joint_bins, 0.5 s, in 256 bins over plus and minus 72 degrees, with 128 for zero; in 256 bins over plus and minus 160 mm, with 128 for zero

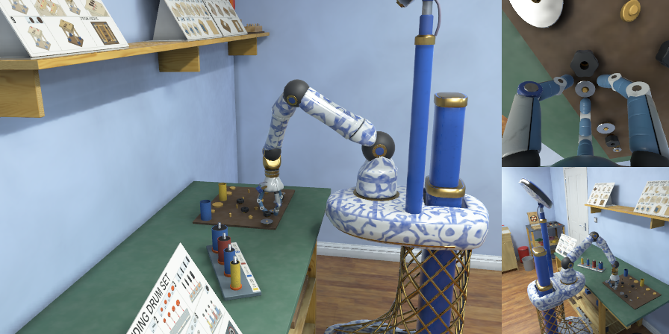R joints -6 51 -32 109 48 34 -6, 472 -145 23, 0 0 -100, 61 -79 0, 40, tips 0 -28 146, 24 14 146, -24 14 146. Torso joints 532. Base. Camera 43 1728 772, 26 -93 -28, -97 -26 -3

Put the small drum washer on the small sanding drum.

128 128 128 128 128 128 128 56 128 131 128 126 126 128 133 126 128 128 128 128 128
